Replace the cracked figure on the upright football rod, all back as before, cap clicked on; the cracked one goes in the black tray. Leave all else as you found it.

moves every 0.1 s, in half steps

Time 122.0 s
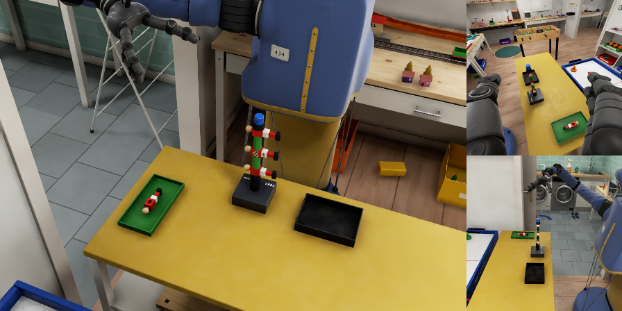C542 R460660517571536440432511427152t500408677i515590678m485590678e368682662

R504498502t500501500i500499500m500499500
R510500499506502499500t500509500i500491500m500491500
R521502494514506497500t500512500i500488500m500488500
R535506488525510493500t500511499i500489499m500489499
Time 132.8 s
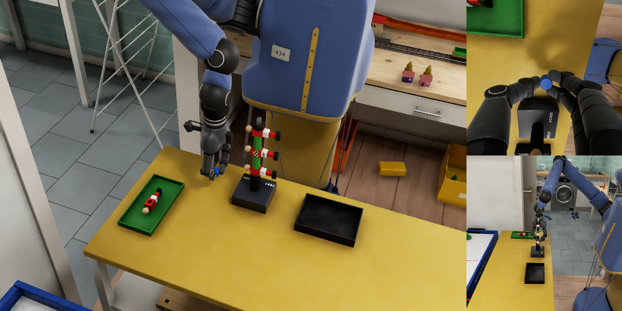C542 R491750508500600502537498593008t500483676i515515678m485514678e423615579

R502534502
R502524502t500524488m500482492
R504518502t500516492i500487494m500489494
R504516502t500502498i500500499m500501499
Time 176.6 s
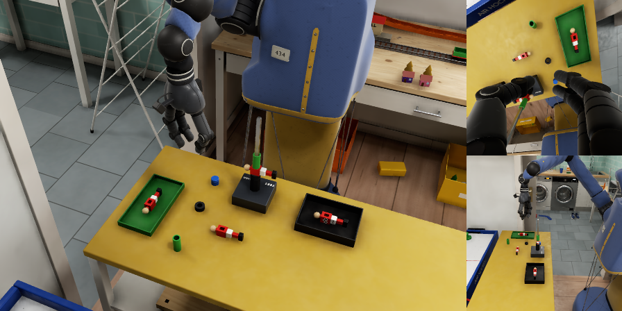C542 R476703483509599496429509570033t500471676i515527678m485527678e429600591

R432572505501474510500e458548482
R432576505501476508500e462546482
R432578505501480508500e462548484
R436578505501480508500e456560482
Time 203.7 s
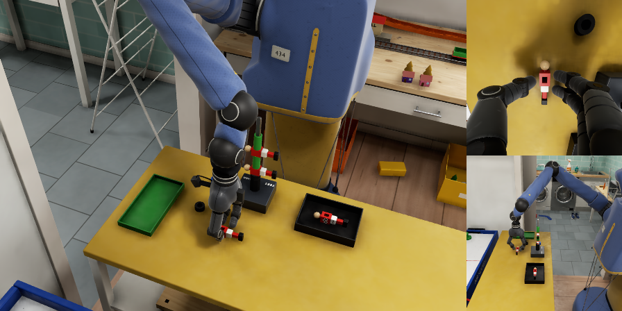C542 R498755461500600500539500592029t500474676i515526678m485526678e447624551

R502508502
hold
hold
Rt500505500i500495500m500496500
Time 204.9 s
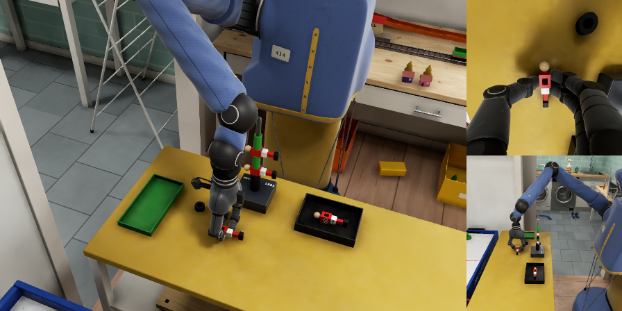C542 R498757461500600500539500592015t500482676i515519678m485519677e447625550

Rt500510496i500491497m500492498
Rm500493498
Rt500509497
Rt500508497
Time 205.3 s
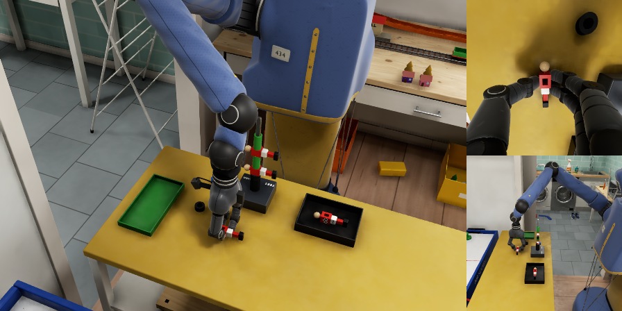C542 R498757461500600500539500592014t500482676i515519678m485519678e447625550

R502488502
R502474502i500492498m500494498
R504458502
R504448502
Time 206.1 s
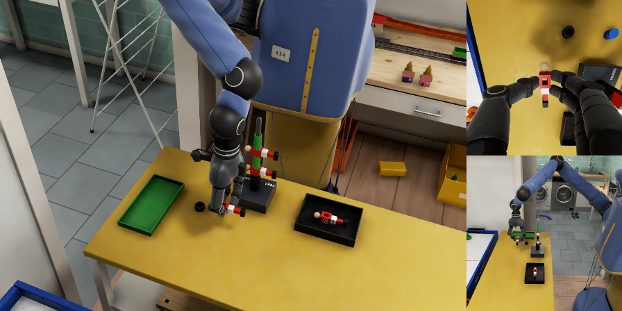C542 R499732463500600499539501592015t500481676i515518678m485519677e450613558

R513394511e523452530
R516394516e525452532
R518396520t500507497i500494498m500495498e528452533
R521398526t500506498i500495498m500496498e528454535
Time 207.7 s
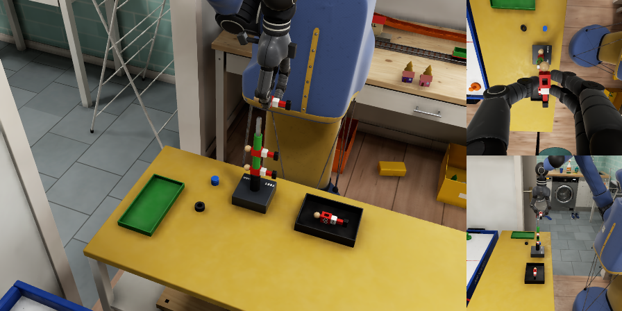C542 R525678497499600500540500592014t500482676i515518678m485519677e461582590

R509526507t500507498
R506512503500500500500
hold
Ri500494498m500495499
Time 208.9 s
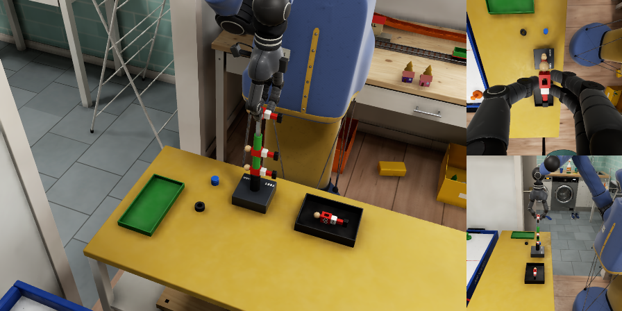C542 R520684494499600501545500589015t500481677i515518678m485519678e458585586

R504508502
R504508502
R502508502
R502504502
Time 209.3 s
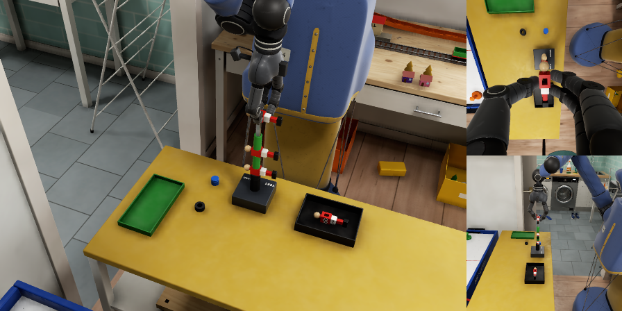C542 R520686494498600501545500589015t500481677i515518678m485519678e457587585

hold
R504498502
hold
hold
R502510502
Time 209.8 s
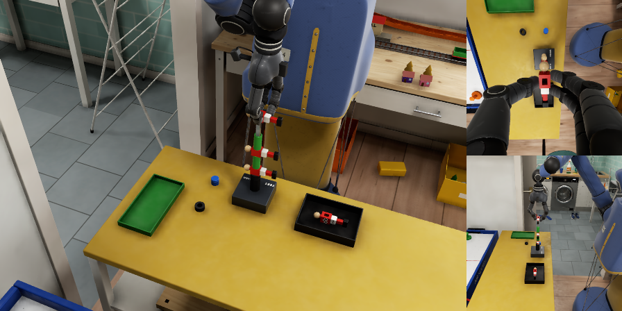C542 R520687494498600501545500589015t500481677i515518678m485519678e457587585

R502524502
R502530500
R502532502e491514487
R504532502
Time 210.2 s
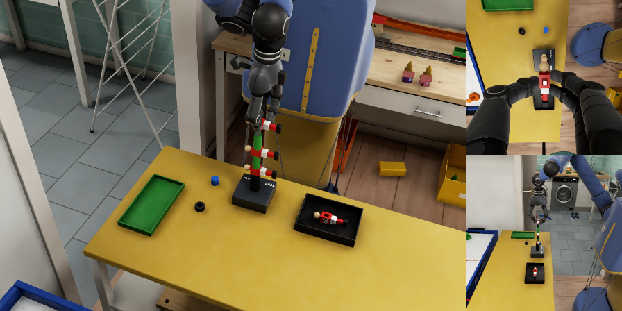C542 R520693494498600501545500589015t500481676i515518678m485519678e455589582

R504526502t500504499i500496499m500497499
R502520502t500501500i500499500m500499500
R502514502t500499500i500501500m500501500
Rt500498500i500502500m500502500
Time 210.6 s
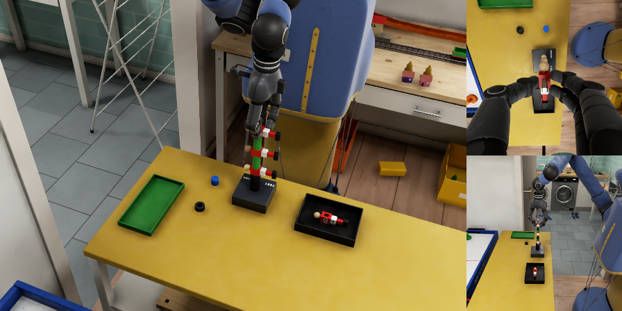C542 R520698494498600501545500589017t500480677i515519678m485520678e453592580

Rt500497500i500503500m500504500
Rt500496500i500505500m500505500
Rt500494500i500505500
hold
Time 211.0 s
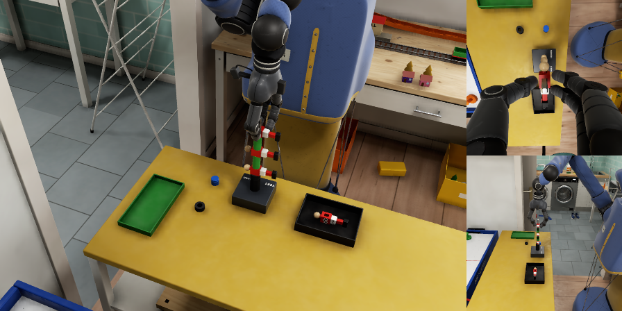C542 R520698494499600501545500589026t500476677i515524678m485524678e453592580

hold
R504480502t500496500i500504500m500504500
R504460502i500504500
R504440502
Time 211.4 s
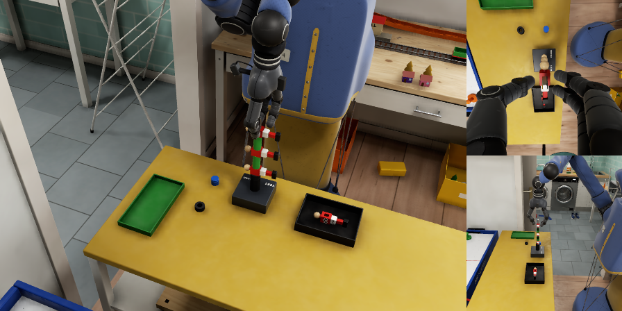C542 R520695494499600501545500589034t500471677i515527678m485527678e454590582

R502428502e525472526
R494424499e527468529
R483430496e525474526
R465450492e512484521
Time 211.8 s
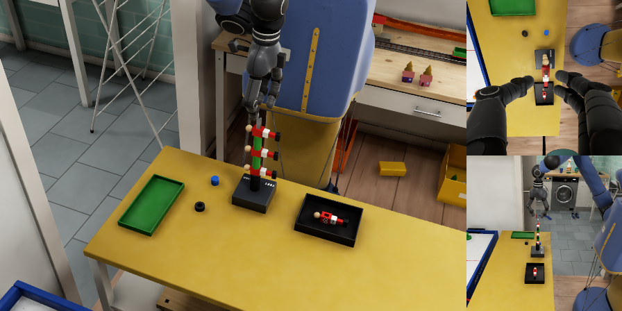C542 R518679494499600501545500589036t500470677i515529678m485529678e459584588

R446472485500498500500e497492514
R432500481e480506504
R422528480500498500500e465518496
R424554480500496500500
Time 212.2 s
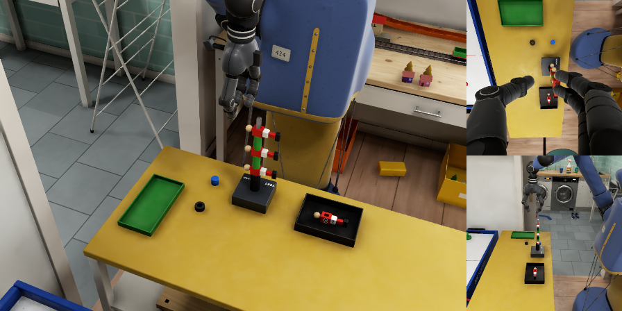C542 R503679490499600501544499590036t500470677i515529678m485529678e455584591

R434570483
R444584486498496502500
R453590489498496502500
R463594492498496500500e453544477
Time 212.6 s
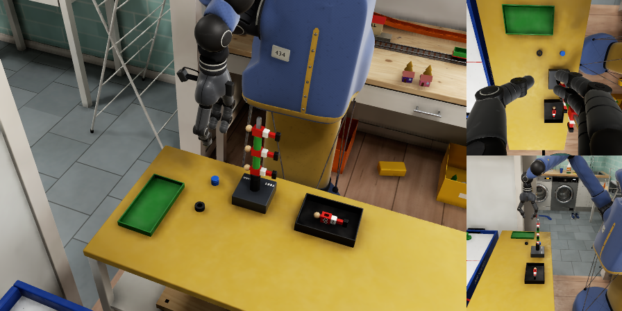C542 R490698486499600501541499591036t500470677i515529678m485529678e443593586

R469596493498496500500
R475600494498496500500
R479602496500496500500
R486604497500496500500e466552467
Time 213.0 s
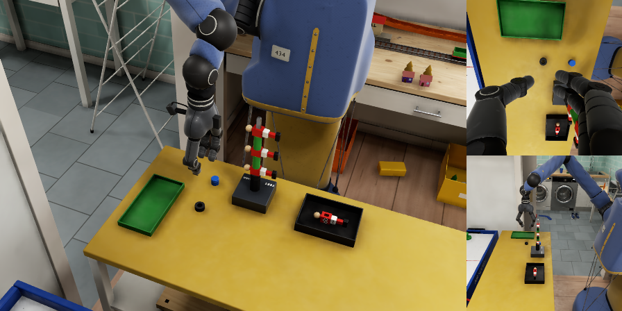C542 R483720484499600501539499592036t500470677i515529678m485529678e435604580

R492602497e471550469
R496592500498498500500e460566466
R498582502498498500500e452576467
R498562500
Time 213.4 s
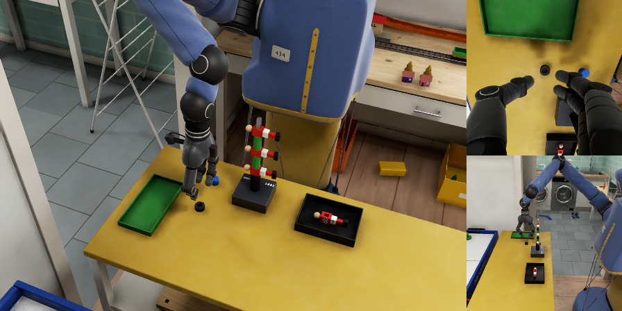C542 R481742484500600500537500593036t500470677i515529678m485529678e427617572

R500540500
R504516502
R504502502
hold
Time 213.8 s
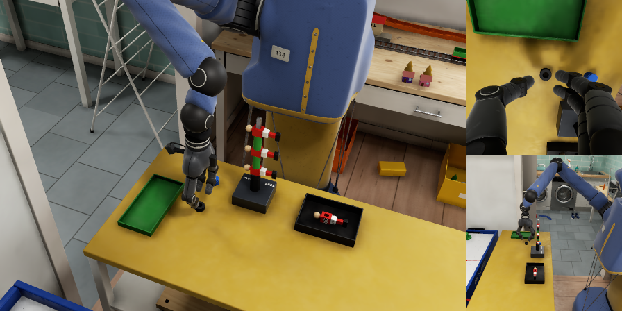C542 R481747483500600500537500593036t500470677i515529678m485529678e426621570

hold
hold
R502512502500498500500t500502500i500499500
R502526504t500505498i500497499m500497499
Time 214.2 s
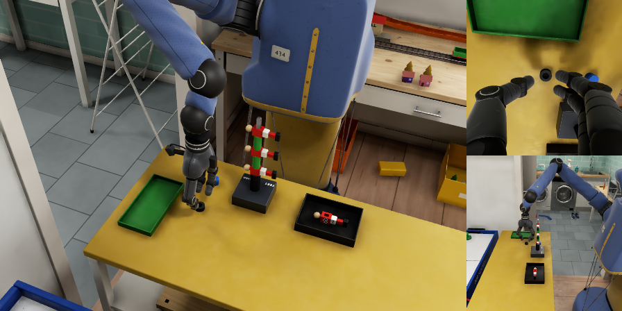C542 R481750483500600500536500593035t500471677i515529678m485529678e425621570

R502532502t500501500i500499500m500499500
R502532502i500499500m500499500
R502526502
R502516502
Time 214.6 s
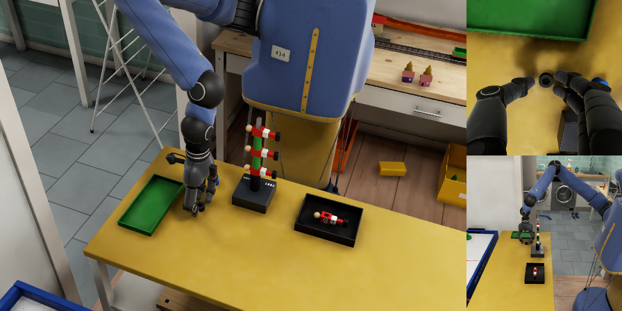C542 R481756483500600500536500593033t500471677i515528678m485527678e424625567

R502506502
hold
hold
Rt500509500i500492500m500492500
Rt500502499i500499500m500499500
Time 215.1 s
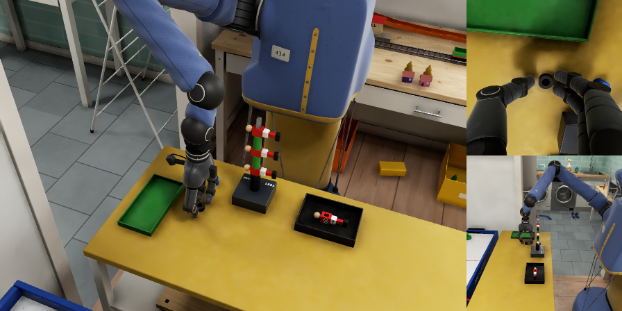C542 R481757483500600500536500593031t500473677i515526678m485526678e424626567

Rt500506498i500496499m500497499
Rt500509497i500493498m500494498
Rt500511497i500491498m500492498
Rt500497501i500499501m500499501
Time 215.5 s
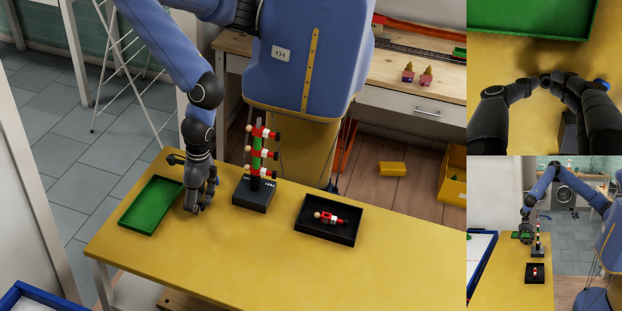C542 R481757484500600500536500593018t500480675i515521677m485521677e424626567

Rt500498501m500501501
Rt500503499i500498499m500499499
Rt500508497i500494497m500495498
Ri500495498
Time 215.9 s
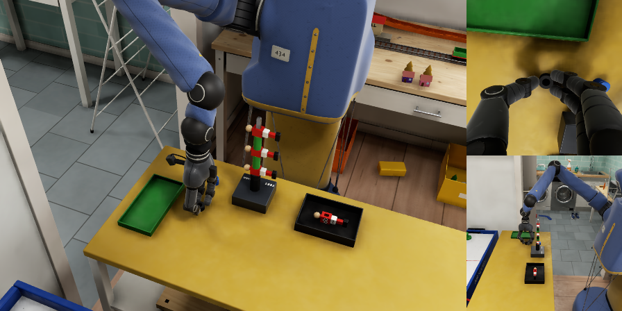C542 R481757484500600500536500593018t500480675i515520677m485521677e424626567

Rt500507498i500494498m500495499
hold
hold
R504482502
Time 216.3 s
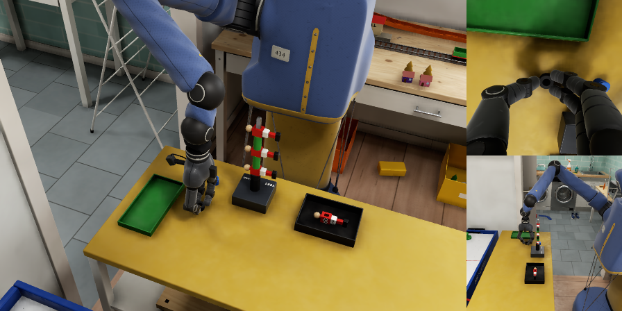C542 R481757484500600500536500593016t500481675i515520677m485520677e424626567

R504466502m500495499e503484510
R502452502e506476516
R502442502500500500500e506474517
R504426502e508468521
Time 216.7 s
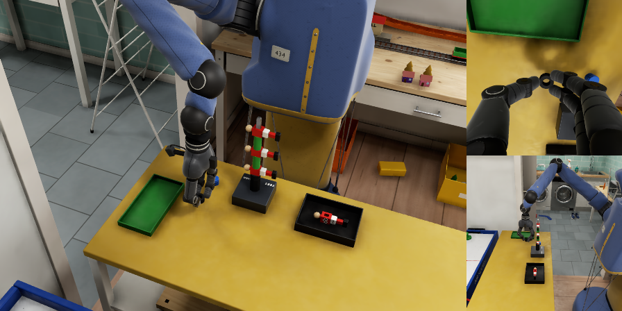C542 R481748484500600500536500593016t500481675i515520677m485520677e425621571

R508410501e515460525
R512398501e521454526
R514394503e525452526
R519394504e529452525
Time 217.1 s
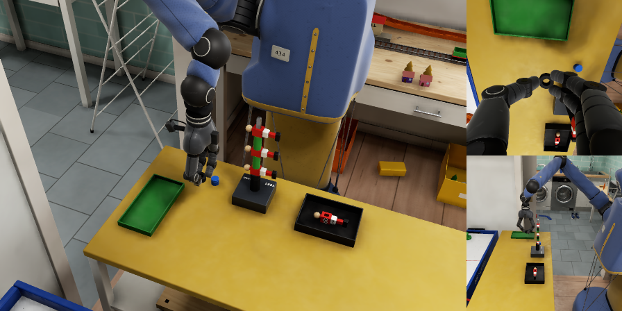C542 R483727484500600500536500593016t500481675i515520677m485520677e429610577

R523396506e531454523
R531396505e536454522
R535398508e540456520
R539402510e542458518
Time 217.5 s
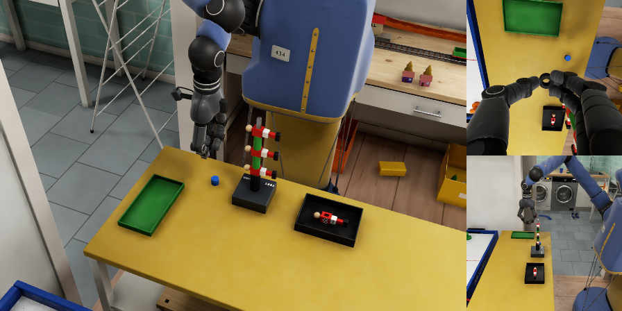C542 R489704485500600500536500593016t500481675i515520677m485520677e437599584

R545404509e544458516
R553408511e563448522
R560416514e573442529
R572420517e569452521
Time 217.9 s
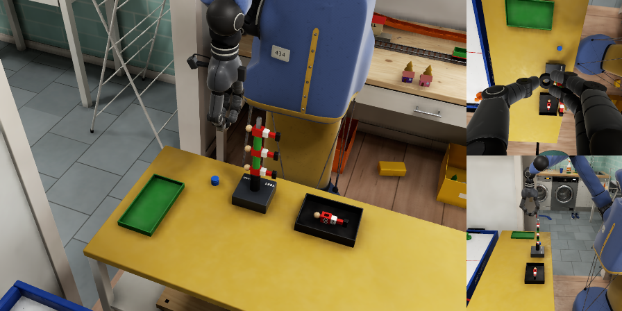C542 R499684488500600500536500593016t500481675i515520677m485520677e450587590

R578430518e555466510
R578454518e542480500
R578476518e531490493
R566504515e514502484
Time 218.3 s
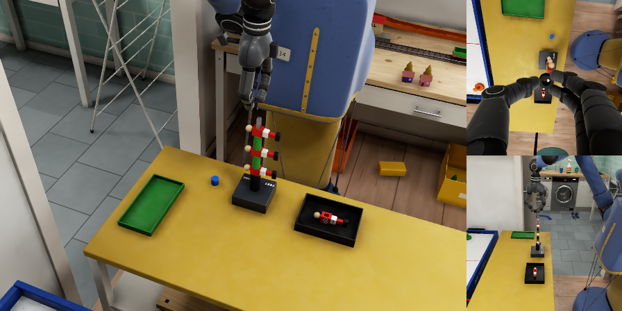C542 R516674492500600500536500593016t500481675i515520677m485520677e461581591

R551524511e500512480
R531534507e490518479
R515532505
R506518503
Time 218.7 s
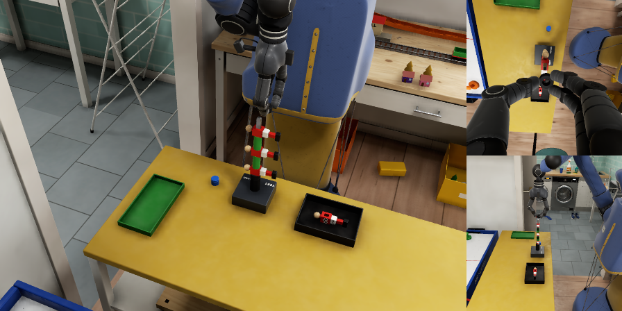C542 R523680493500600500536500593016t500481675i515520677m485520677e460584587

hold
hold
hold
R492504503498500498500
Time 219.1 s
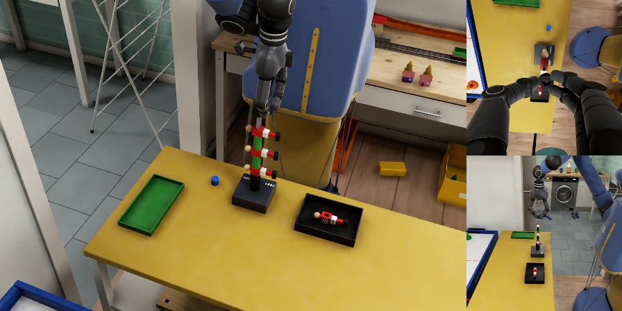C542 R523681494500600500536500593016t500481675i515520677m485520677e460584587

R482510504
R480512504500500498500
R486512503500500498500
R496510502
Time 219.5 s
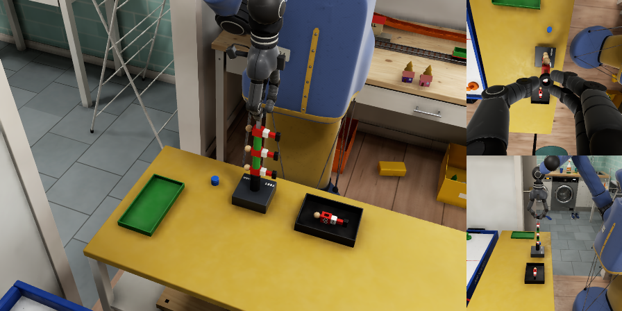C542 R519684494502600499536500593016t500481675i515520677m485520677e454586588

R502506502
R504506502
R502506502
R502506500
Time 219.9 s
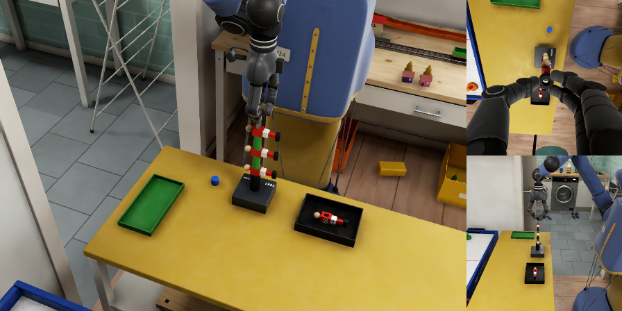C542 R519686494502600499536500593016t500481675i515520677m485520677e453587587

R502506500
hold
hold
hold
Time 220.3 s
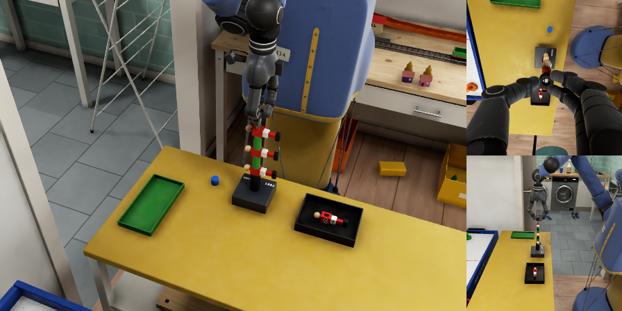C542 R519687494502600499536500593016t500481675i515520677m485520677e452588586

R504508502
R504520502
R502522502
R502520502t500505498i500496499
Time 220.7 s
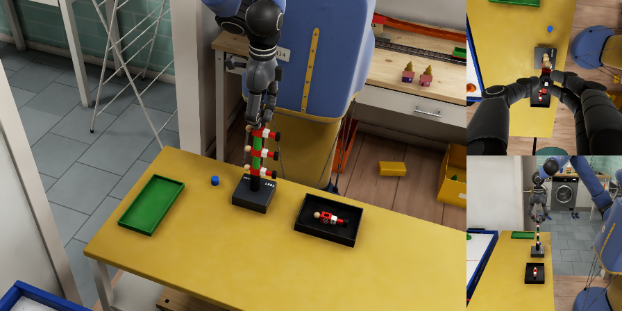C542 R519691494502600499536500593016t500481675i515520677m485520677e451590585

R502514502t500502500i500499500m500499500
R502510502t500499500i500501500m500501500
R504504502t500498500i500502500m500502500
R504500502t500497500i500503500m500504500
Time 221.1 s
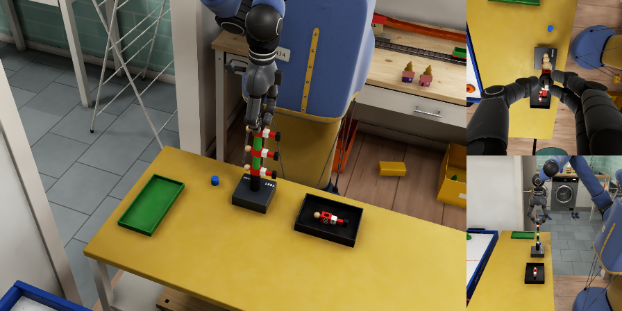C542 R519693494502600499536500593020t500479676i515522677m485521677e450591584

Rt500496500i500504500m500504500
Rt500496500
R502498502t500496500i500503500m500503500
R502492502t500497501
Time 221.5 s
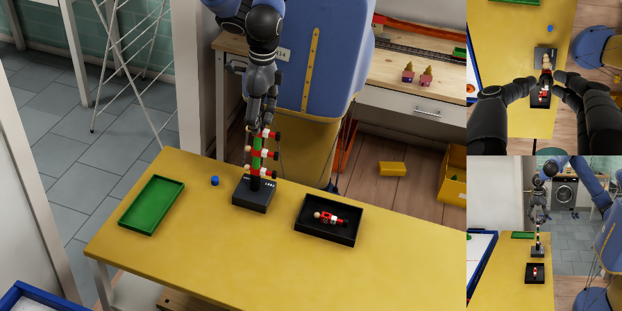C542 R519693494502600499536500593028t500474676i515525677m485525677e450591584

R502476502e507490509
R502458502t500498501i500501501m500501501e512482517
R502446502e514480521
R495446507e510480523
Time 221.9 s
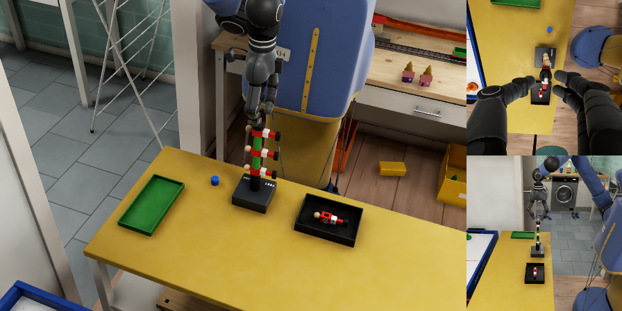C542 R519684494502600499536500593032t500472677i515527678m485527678e452587587

R479456514e497484528
R462474522e479492532
R449498527e461504532
R441524532e449516527
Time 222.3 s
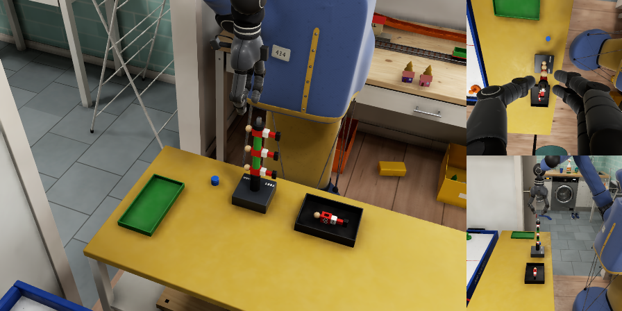C542 R509681499502600499536500593032t500472677i515527678m485527678e448585595

R441552532e440526518
R449574529e438534506
R460584524e443538496
R468590519500500502500e448542487
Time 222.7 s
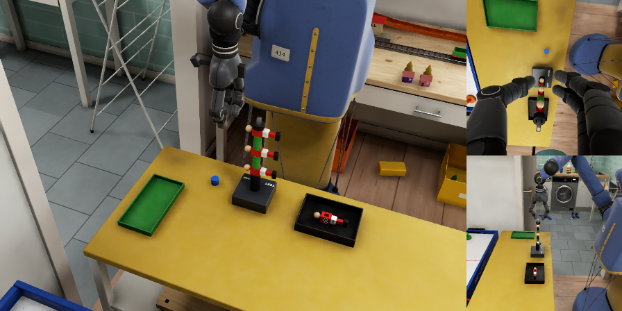C542 R497698505502600499536500593032t500472677i515527678m485527678e435592597

R474594517e454544481
R479598514e459546476
R485598512500500502500e465546471
R489598509e470548467
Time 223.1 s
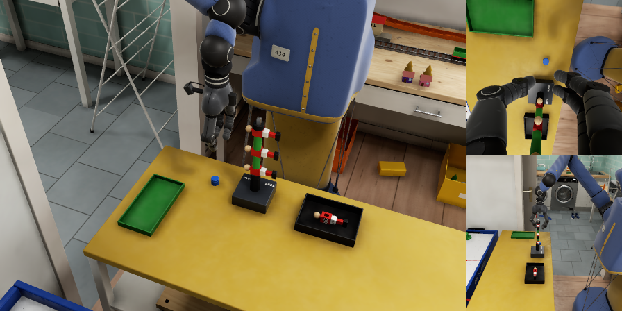C542 R493721507500600499536500593032t500472677i515527678m485527678e427601592

R493596507e474550464
R495594507e476548464
R498586504500500500500e482544464
R500572504
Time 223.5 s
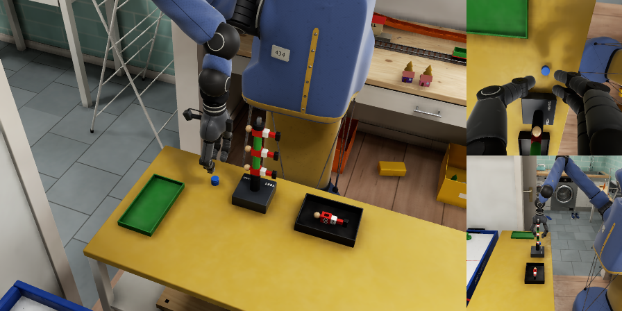C542 R491741508500600500536500593032t500472677i515527678m485527678e423611584

R502552502
R502530502
R502510502
hold
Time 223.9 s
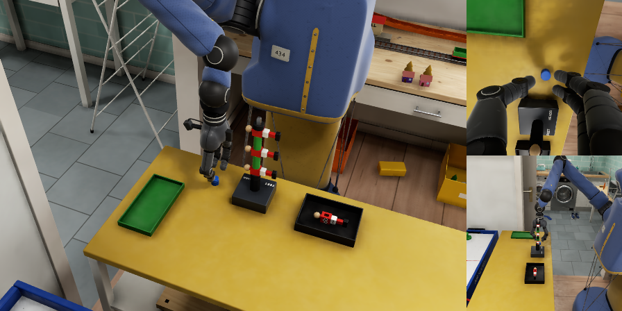C542 R491747508500600500536500593032t500472677i515527678m485527678e421615580

hold
R502512502t500501500i500498500m500498500
R500526502
R500532500
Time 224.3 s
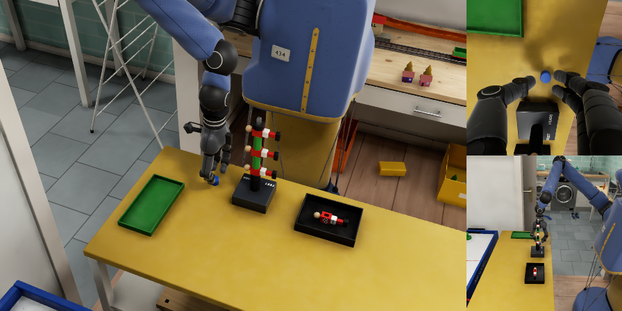C542 R491751508500600500536500593030t500473677i515525678m485525678e420617579

R502532500e500516482
R502526502e501512486
R504516502e497512490
R502506502e497512494
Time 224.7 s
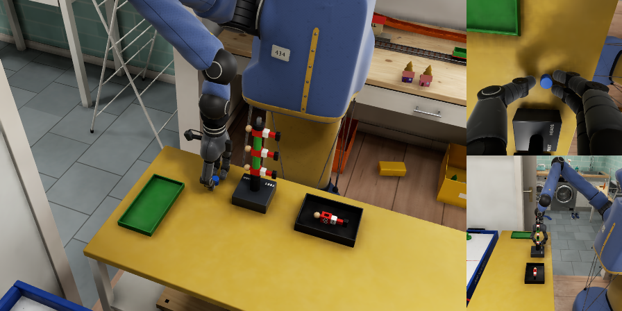C542 R491757508500600500536500593029t500473677i515525678m485525678e421620576

R502500502
hold
Rt500504500i500495500m500495500
Rt500512500i500488500m500488500
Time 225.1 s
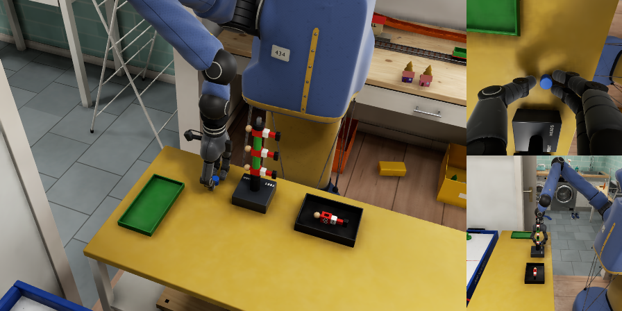C542 R491757508500600500536500593025t500475677i515523678m485523678e420620576

Rt500504499i500497499m500497499
Rt500502500i500497500m500497500
Rt500501499i500498499m500498499
Rt500507499i500494499m500494499
